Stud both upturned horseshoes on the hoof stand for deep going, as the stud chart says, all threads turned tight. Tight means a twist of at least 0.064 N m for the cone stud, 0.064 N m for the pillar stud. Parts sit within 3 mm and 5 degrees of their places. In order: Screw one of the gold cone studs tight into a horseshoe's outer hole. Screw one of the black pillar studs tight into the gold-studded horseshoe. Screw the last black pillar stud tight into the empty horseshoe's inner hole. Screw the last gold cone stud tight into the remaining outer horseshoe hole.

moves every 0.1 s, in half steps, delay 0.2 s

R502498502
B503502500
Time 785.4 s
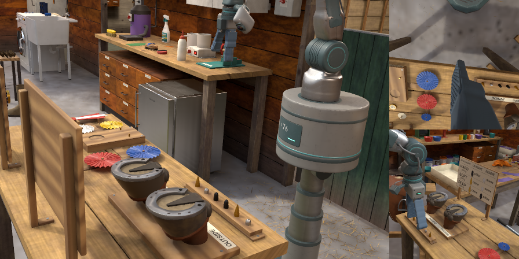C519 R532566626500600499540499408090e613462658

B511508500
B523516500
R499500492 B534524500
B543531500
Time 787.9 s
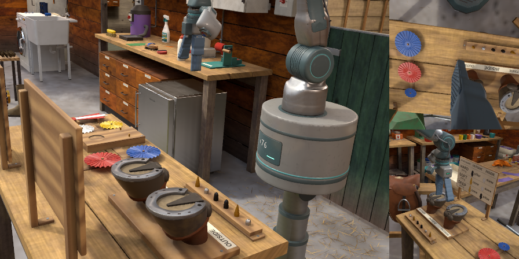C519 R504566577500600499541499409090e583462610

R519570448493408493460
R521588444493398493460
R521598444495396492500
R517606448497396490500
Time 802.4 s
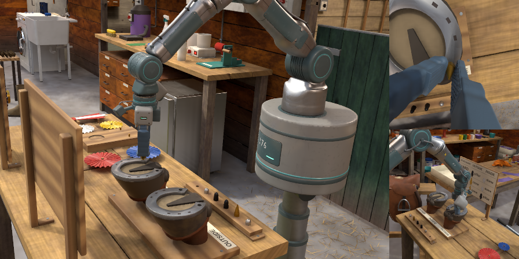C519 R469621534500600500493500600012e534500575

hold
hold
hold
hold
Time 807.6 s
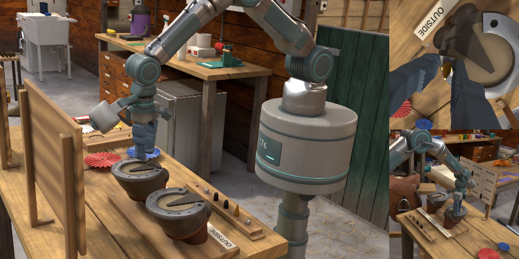C519 R468621529500600501472501404023e534503572

R513496505500384498500
R513498505502386498500
R509498507500386498500
R509498509500386498500
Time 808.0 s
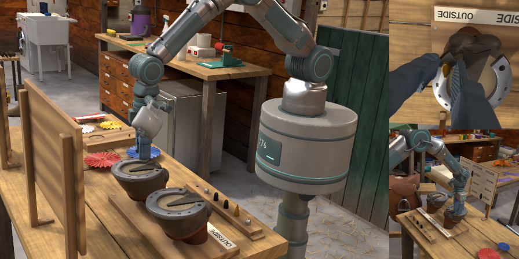C519 R470621530500600500551501414023e535501573

R507498513500384500500
R505498512500384500500
R503496512502386498500
R501496512502386498500
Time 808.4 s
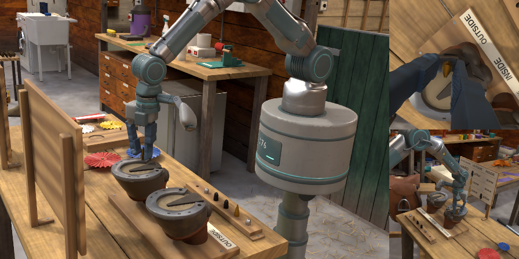C519 R472621531499600500598501480023e536500574

R499498512502384498500
R497498512500384500500
R497498510500386500500
R495496509500386500500
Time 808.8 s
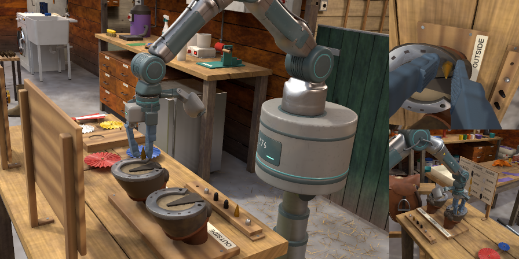C519 R471621533500600500581500558023e535499575

R493496507502386500500
R492498505502388500500
R494498501502408500500
R496498498500434500487
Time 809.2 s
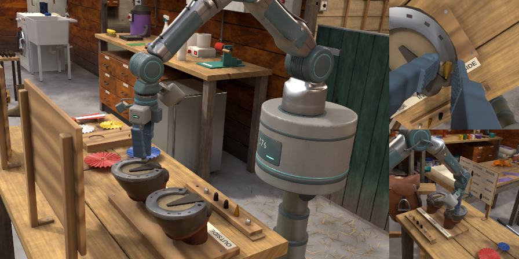C519 R470621534500600500513500599023e534500575

R498496496500464500500
R502498498
hold
R502498502498502502496
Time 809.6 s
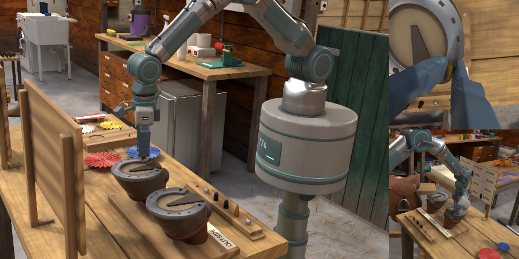C519 R469621534500600501481499598012e534501575

hold
R502496502500500500500
hold
hold
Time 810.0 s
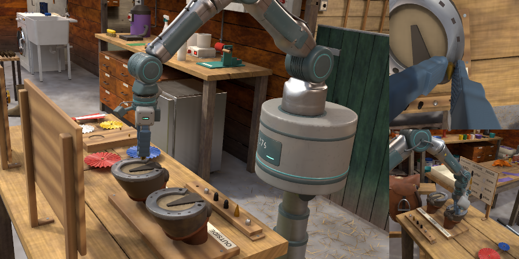C519 R469621533499600501482499598011e534501575

R504498502498524500500
R504498502498552500500
R506498501498584500500
R508498499498608500500
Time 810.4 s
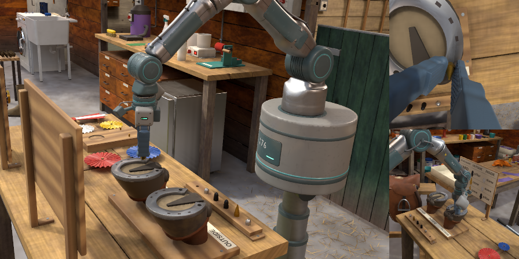C519 R469621534500600501499499600011e534501575

R508498497498620502500
R508498497498622502500
R506498495498622500500
R506498495496622500500
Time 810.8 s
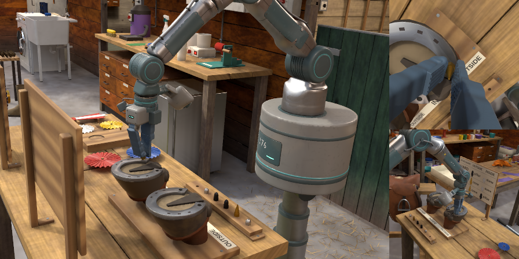C519 R470621533499600501572500569012e535500574

R503498494496622502500
R501498494498622502500
R501498494498622502500
R500498496498622502500
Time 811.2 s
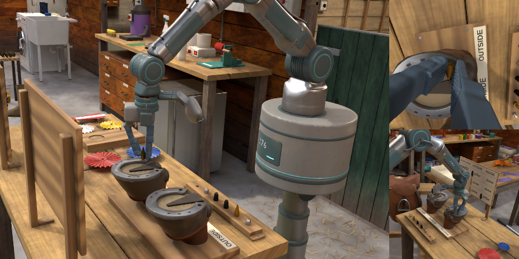C519 R471621532500600501599500489012e535501573

R498498496498620504500
R498498496498622502500
R496498498498622504500
R496498500500622502500
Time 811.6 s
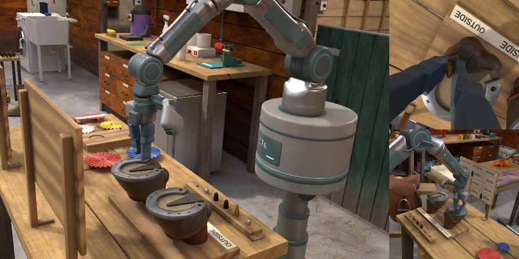C519 R470621530501600500556500417012e534501573

R496498500500622502500
R496498502500622502500
R496498504500622502500
R496498504502622502500
